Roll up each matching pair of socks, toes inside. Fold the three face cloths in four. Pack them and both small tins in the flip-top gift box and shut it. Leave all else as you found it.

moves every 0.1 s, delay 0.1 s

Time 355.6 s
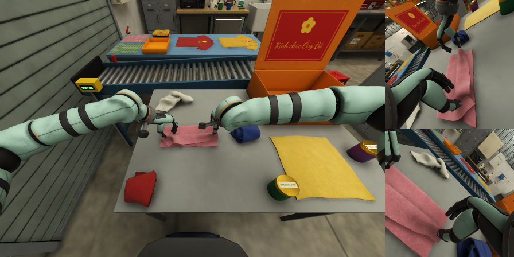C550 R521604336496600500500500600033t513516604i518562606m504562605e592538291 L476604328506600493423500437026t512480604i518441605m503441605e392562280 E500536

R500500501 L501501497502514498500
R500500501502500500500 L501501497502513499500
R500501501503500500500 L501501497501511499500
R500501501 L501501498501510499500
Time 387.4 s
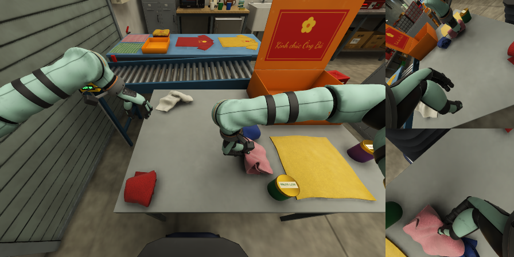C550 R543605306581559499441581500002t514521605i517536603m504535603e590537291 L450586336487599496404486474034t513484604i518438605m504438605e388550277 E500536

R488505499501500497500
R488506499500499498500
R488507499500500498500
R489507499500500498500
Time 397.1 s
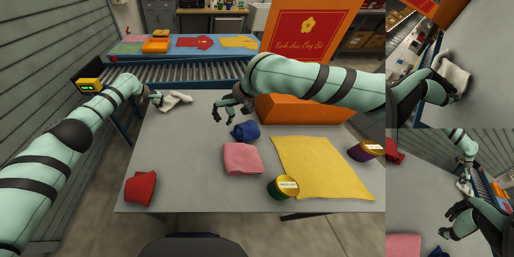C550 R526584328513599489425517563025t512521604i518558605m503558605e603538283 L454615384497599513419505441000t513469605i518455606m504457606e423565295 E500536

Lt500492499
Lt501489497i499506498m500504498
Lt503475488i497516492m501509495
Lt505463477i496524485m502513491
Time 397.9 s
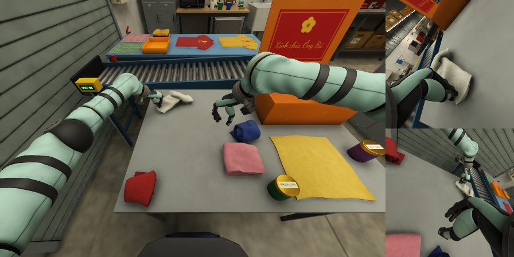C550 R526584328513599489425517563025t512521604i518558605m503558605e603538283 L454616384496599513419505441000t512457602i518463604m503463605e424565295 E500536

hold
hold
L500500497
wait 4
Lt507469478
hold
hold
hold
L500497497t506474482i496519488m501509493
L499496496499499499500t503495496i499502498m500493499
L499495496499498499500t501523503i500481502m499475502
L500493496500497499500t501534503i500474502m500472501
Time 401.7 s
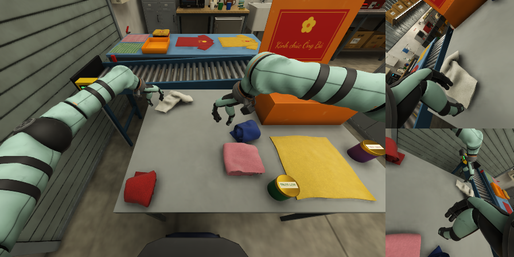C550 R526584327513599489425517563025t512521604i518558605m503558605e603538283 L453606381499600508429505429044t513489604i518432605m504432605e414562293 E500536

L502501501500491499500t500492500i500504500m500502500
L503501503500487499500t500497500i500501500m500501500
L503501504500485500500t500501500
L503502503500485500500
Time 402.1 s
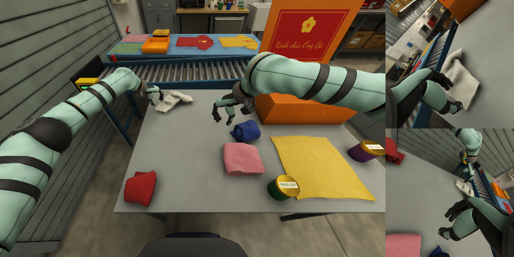C550 R526584327513599489425517563025t512521604i518558605m503558605e603538283 L454607382499600508438505421037t513484604i518435605m504434605e414561293 E500536

L503502503500486499500
L502502502500489499500
L501503501500492500500
L500505500
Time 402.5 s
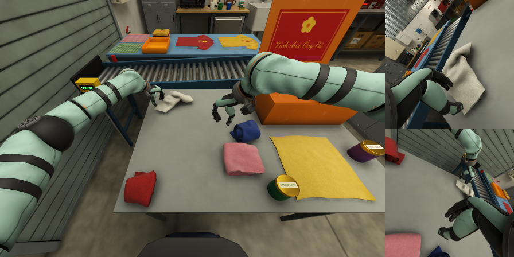C550 R526584327513599489425517563025t512521604i518558605m503558605e603538283 L455608384498600507456505410040t513487604i518434605m504434605e415561293 E500536

L500506498500499500500
L500508498
L500508498
L501506498
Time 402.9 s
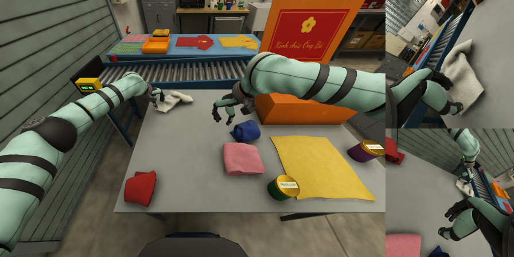C550 R526584327513599489425517563025t512521604i518558605m503558605e603538283 L455612385498600507459505409040t513487604i518434605m504434605e416562293 E500536

L500504498
L500502498
hold
hold
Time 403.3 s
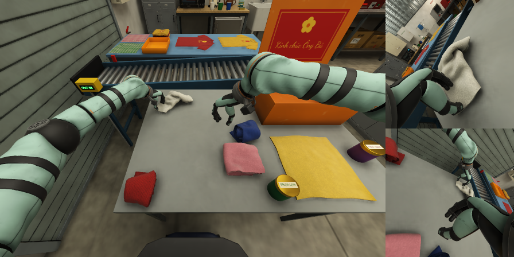C550 R526584327513599489425517563025t512521604i518558605m503558605e603538283 L455614385498600507459505409041t513487604i518434605m504434605e417564293 E500536

L500500499
L500500500
L501501500
L501501500
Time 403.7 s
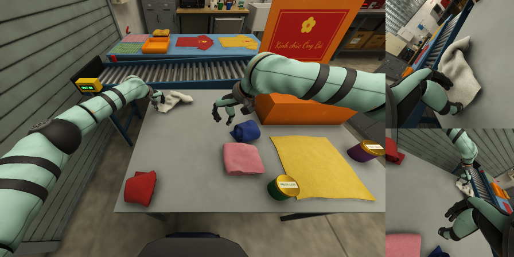C550 R526584328513599489425517563025t512521604i518558605m503558605e603538283 L455615385498600507459505409040t513487604i518434605m504434605e417564294 E500536

hold
hold
Lt500497500i500503500m500503500
L500501499t500495500i500505500m500505500
hold
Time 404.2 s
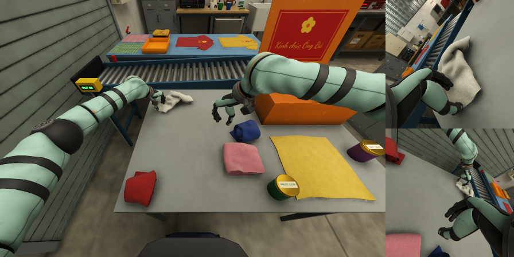C550 R526584328513599489425517563025t512521604i518558605m503558605e603538283 L455615386498600507459505409038t513486604i518436605m504435605e418564294 E500536

Lt500496500i500505500m500505500
Lt500496500i500505500m500505500
L499500498i500505500
Lt500496500i500505500m500505500
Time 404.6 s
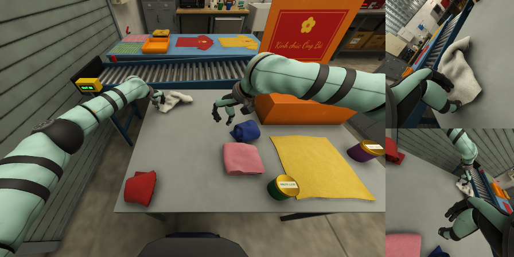C550 R526584328513599489425517563025t512521604i518558605m503558605e603538283 L456615386498600507459506409029t513482604i517440605m504441605e418564294 E500536

Lt500496500i500505500m500505500
Lt500496500i500505500m500505500
Lt500496500i500506500m500505500
Lt500496500i500506500m500505500
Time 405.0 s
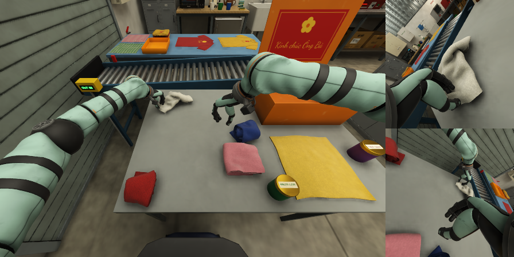C550 R526584328513599489425517563025t512521604i518558605m503558605e603538283 L456615386498600507459506409021t513478604i517444606m504446605e418564294 E500536

Lt500496500i500506500m500505500
L500500498t500496500i500507499m500505500
Lt500495500i500507499m500505500
Lt500495500i500507500m500505500
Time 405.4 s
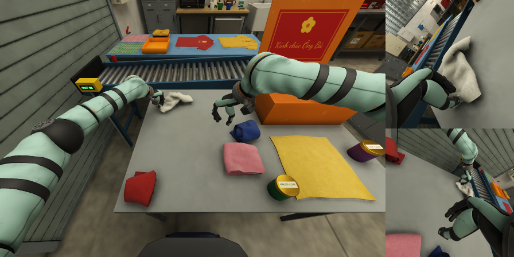C550 R526584328513599489425517563025t512521604i518558605m503558605e603538283 L456615386498600507459506409011t513474605i517450606m504451605e419564294 E500536

Lt500494500i500506500m500505500
Lt500493500i500508499m500506500
Lt500492499i500504498m500506499
Lt500494498i500506498m500502498
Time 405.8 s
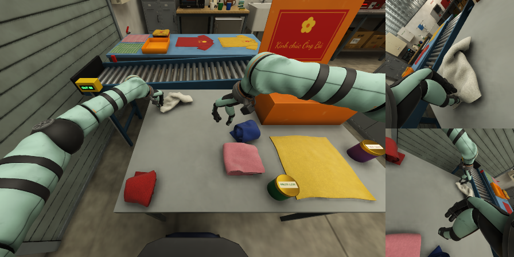C550 R526584328513599489425517563025t512521604i518558605m503558605e603538283 L456615386498600507459506409005t513473606i518454607m504456606e419564294 E500536

Lt502477492i499515494m500508496
L499501498t504464482i497523488m501513493
Lt507455473i498528482m502516490
L499501498i499527483
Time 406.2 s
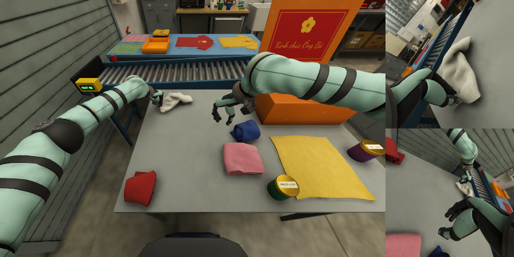C550 R526584328513599489425517563025t512521604i518558605m503558605e603538283 L456615386498600507459505409001t512471605i516459605m503458606e419564294 E500536

hold
hold
hold
L500502498
hold
L500501498
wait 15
R505497498500502501500 L502491497500499499500
R511496496499503503500 L504479496499498499500
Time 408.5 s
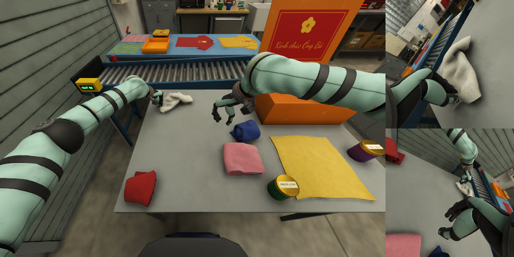C550 R526584328513599489425517564025t512521604i518558605m503558605e603538283 L456615386498600507459505409000t512471605i518458605m503458606e419564294 E500536

R515495495498503504500 L506468495499497498500
R518494494498504504500 L508463494499497497500
R518494494498504504500 L507462495499497498500
R516495495498503504500 L507464495499497499500
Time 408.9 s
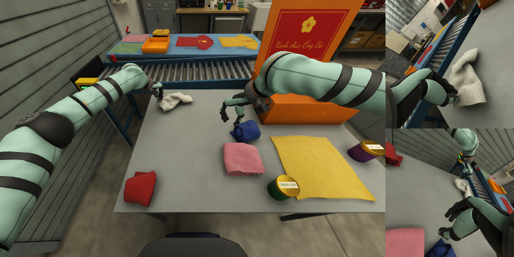C550 R533582326506599486428514568025t512521604i518558605m503558605e609537278 L458602384501600505463505407000t512471605i518458605m503458606e416559294 E500536

R514496496498503503500 L507465496500497499500
R512496496498503502500 L507466496500497499500
R510495496499503502500 L506467496500497500500
R510495496499503502500 L506467496500497500500
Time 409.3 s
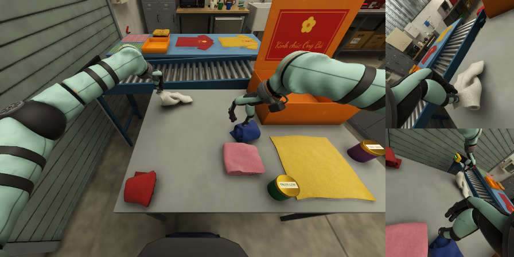C550 R539581324501599483430513571025t512521604i518558605m503558605e614537272 L462587383502600505468505405000t512471605i518458605m503458606e416551295 E500536

R511495495499502502500 L506467496500497500500
R510495495499502502500 L506467496500496500500e508481502
R509495496499502502500 L506468496500496500500
R509495496499502502500 L506468496500497500500
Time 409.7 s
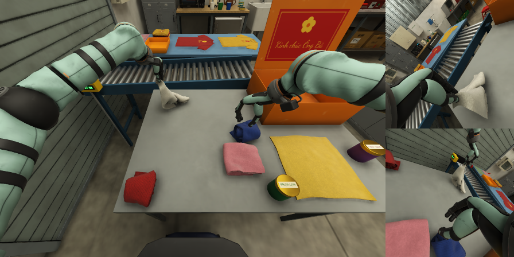C550 R543579322497598482432511573025t512521604i518558605m503558605e618536268 L464573382501600505473505404000t512471605i518458605m503457606e417543295 E500536

R509496496499502502500 L507469495500497500500
R509496496499502502500 L507469495500497500500
R509496496499502501500 L507471495500497500500
R509495496499502501500 L508472495500497500500
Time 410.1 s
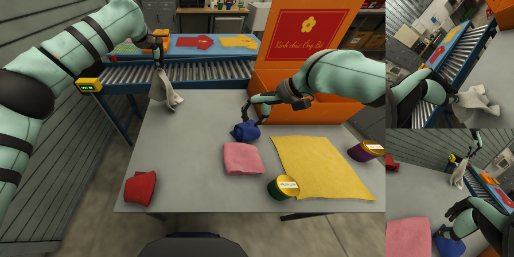C550 R547578321493598481434510575025t512521604i518558605m503558605e621535264 L467560381501600505478505403000t512471605i518458605m503457606e421536296 E500536

R508496496499502502500 L509474494500497500500
R508496496499502502500 L508475493501496500500
R509496496498502502500 L509476491501496500500
R510495496498502502500 L511476488500497500500
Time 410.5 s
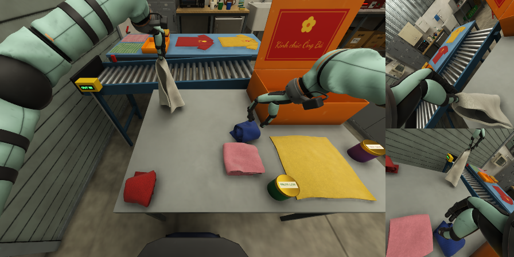C550 R551577320490597479436510577025t512521604i518558605m503558605e623534260 L471549378501600505483506402000t512471605i518458605m503457606e425530296 E500536

R510495496499502503500 L513476485500497500500
R510496496499503503500 L515477482500497500500
R510496496498503502500 L516477479500497500500
R510496497499502502500 L516478478500496500500
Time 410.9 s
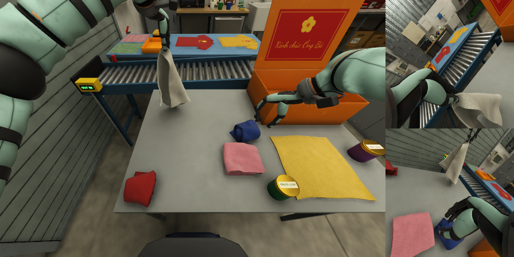C550 R556575318485596477439509579025t512521604i518558605m503558605e625533255 L478539372500600505488505401000t512471605i518459605m503457606e427524295 E500536

R509496497499502503500 L516481476500496500500e505484495
R508496497499502503500 L516484475500497500500
R507497498499502502500 L516488475499498500500
R505498498499501501500 L515492475499498500500
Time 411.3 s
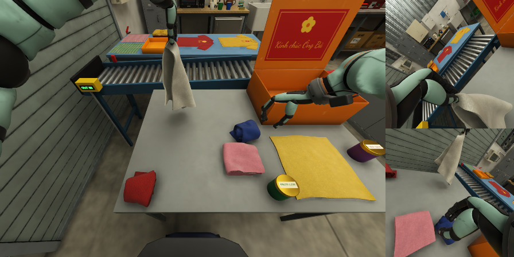C550 R560574318481595476441508580025t512521604i518558605m503558605e626532251 L484532363500600506493506400000t512471605i518459605m503457606e429517292 E500536

R504499499499501501500 L515496474500498500500
R503499499499501501500 L515499473500498500500
R503498499499501501500 L515499470499498500500
R503498499499501501500 L515499469499498499500
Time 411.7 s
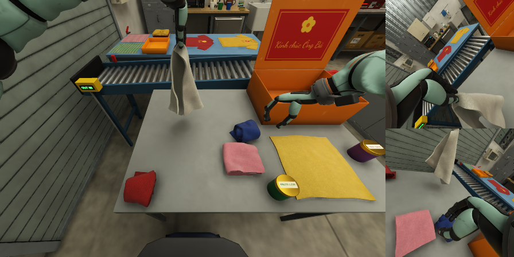C550 R562574317478594475442508581025t512521604i518558605m503558605e627532249 L493531351500600506496506400000t512471605i518459605m503457606e429513291 E500536

R502498498 L515500469500498499500
R502498499 L513501471500498500500
R501498499500500501500 L510500476
R500499499499501501500 L508499482499499500500
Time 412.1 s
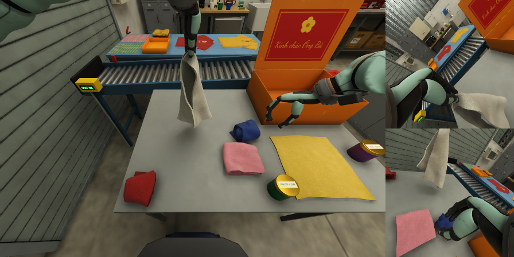C550 R563574318477594474443508582025t512521604i518558605m503558605e627532249 L499532338500600506499506400000t512471605i518459605m503457606e430508289 E500536

L504499490
hold
R499498499
hold
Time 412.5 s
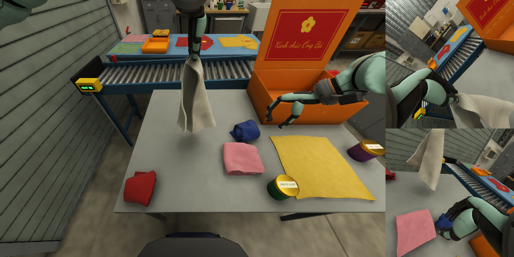C550 R564574318476593474444509582025t512521604i518558605m503558605e627532248 L501532335499600505500505400000t512471605i518459605m503457606e431506288 E500536

hold
hold
hold
hold
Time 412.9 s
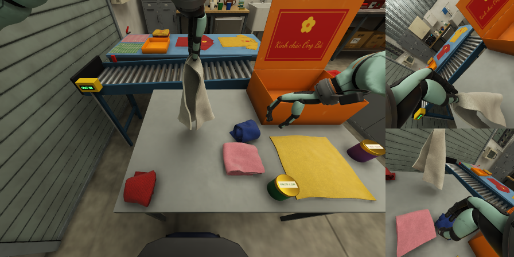C550 R564574318476593474443509582025t512521604i518558605m503558605e627532248 L501532335500600505500505400000t512471605i518459605m503457606e431506288 E500536

R498498499 L498499499
hold
hold
hold
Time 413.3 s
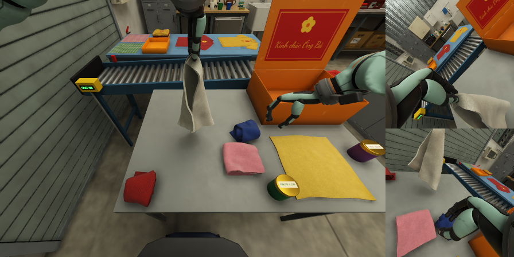C550 R563574318476593474443509582025t512521604i518558605m503558605e627532248 L501532335500600505500505400000t512471605i518459605m503457606e431506288 E500536

hold
hold
hold
hold
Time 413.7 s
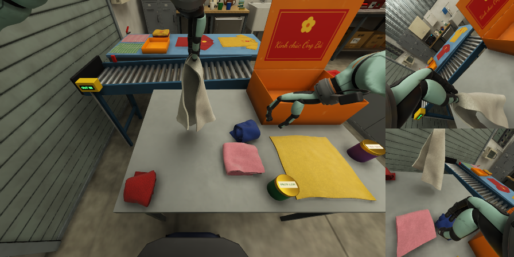C550 R563574318476593474443509582025t512521604i518558605m503558605e627532248 L501532335500600505500505400000t512471605i518459605m503457606e431506288 E500536

hold
hold
hold
hold
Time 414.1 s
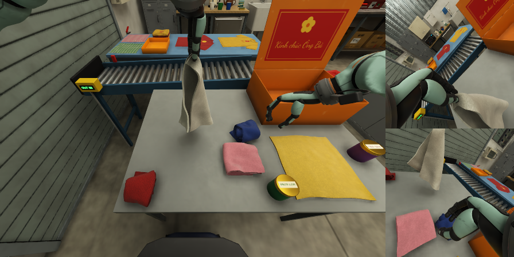C550 R563574318476593474443509582025t512521604i518558605m503558605e627532248 L501532335500600505500505400000t512471605i518459605m503457606e431506288 E500536

hold
hold
hold
hold
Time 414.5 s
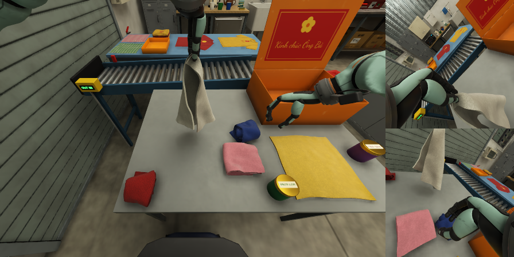C550 R563574318476593474443509582025t512521604i518558605m503558605e627532248 L501532335500600505500505400000t512471605i518459605m503457606e431506288 E500536

hold
hold
hold
hold
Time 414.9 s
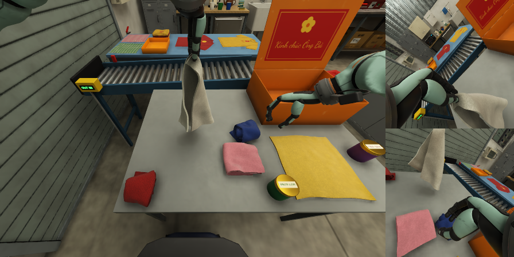C550 R563574318476593474443509582025t512521604i518558605m503558605e627532248 L501532335500600505500505400000t512471605i518459605m503457606e431506288 E500536

hold
hold
hold
hold
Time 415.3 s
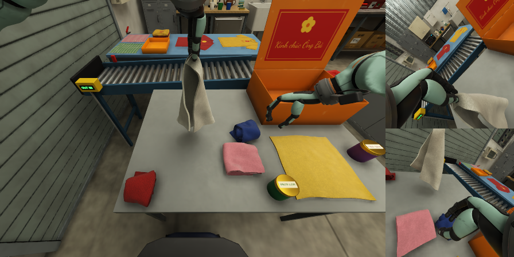C550 R563574318476593474443509582025t512521604i518558605m503558605e627532248 L501532335500600505500505400000t512471605i518459605m503457606e431506288 E500536

hold
hold
hold
hold
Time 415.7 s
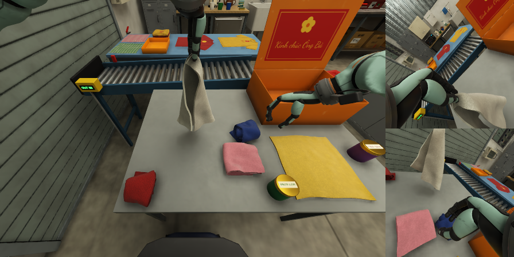C550 R563574318476593474443509582025t512521604i518558605m503558605e627532248 L501532335500600505500505400000t512471605i518459605m503457606e431506288 E500536

hold
hold
hold
hold
